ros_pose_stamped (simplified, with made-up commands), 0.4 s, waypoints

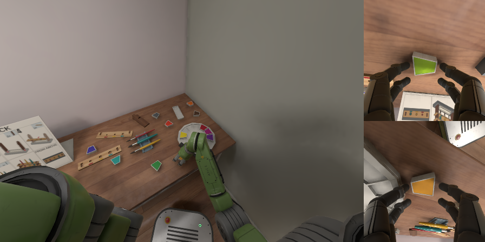R 433 57 28, 15 32 -93, -90 43 0, 60, tips 18 -38 147, 18 38 147, -18 38 147, -18 -38 147. L 185 650 26, 24 26 -94, -74 68 0, 60, tips 18 38 146, 18 -38 147, -18 -38 146, -18 38 146. Base. Camera 109 12 709, 66 8 -75, 12 -99 0
right_pose: {position: {x: 0.4325, y: 0.0570, z: 0.0278}, orientation: {x: -0.524, y: 0.832, z: 0.096, w: 0.153}}
right_gripper: {position: 0.0598}
right_thumb: {thumb_x: 0.0184, thumb_y: -0.0380, thumb_z: 0.1469}
right_index: {index_x: 0.0184, index_y: 0.0378, index_z: 0.1471}
right_middle: {middle_x: -0.0184, middle_y: 0.0379, middle_z: 0.1468}
right_ring: {ring_x: -0.0184, ring_y: -0.0377, ring_z: 0.1468}
left_pose: {position: {x: 0.1851, y: 0.6504, z: 0.0263}, orientation: {x: -0.396, y: 0.900, z: 0.071, w: 0.166}}
left_gripper: {position: 0.0601}
left_thumb: {thumb_x: 0.0184, thumb_y: 0.0384, thumb_z: 0.1462}
left_index: {index_x: 0.0184, index_y: -0.0377, index_z: 0.1470}
left_middle: {middle_x: -0.0184, middle_y: -0.0380, middle_z: 0.1465}
left_ring: {ring_x: -0.0184, ring_y: 0.0381, ring_z: 0.1465}
base: {forward: 0.0000, left: 0.0000, turn_left: 0.000}

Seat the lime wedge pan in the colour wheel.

right_pose: {position: {x: 0.4336, y: 0.0556, z: 0.0272}, orientation: {x: -0.524, y: 0.832, z: 0.096, w: 0.154}}
right_gripper: {position: 0.0517}
right_thumb: {thumb_x: 0.0184, thumb_y: -0.0330, thumb_z: 0.1469}
right_index: {index_x: 0.0184, index_y: 0.0328, index_z: 0.1471}
right_middle: {middle_x: -0.0184, middle_y: 0.0329, middle_z: 0.1468}
right_ring: {ring_x: -0.0184, ring_y: -0.0327, ring_z: 0.1468}
left_pose: {position: {x: 0.1849, y: 0.6501, z: 0.0266}, orientation: {x: -0.399, y: 0.900, z: 0.073, w: 0.162}}
left_gripper: {position: 0.0503}
left_thumb: {thumb_x: 0.0184, thumb_y: 0.0304, thumb_z: 0.1462}
left_index: {index_x: 0.0184, index_y: -0.0327, index_z: 0.1460}
left_middle: {middle_x: -0.0184, middle_y: -0.0330, middle_z: 0.1465}
left_ring: {ring_x: -0.0184, ring_y: 0.0331, ring_z: 0.1464}
base: {forward: 0.0004, left: 0.0002, turn_left: 0.000}
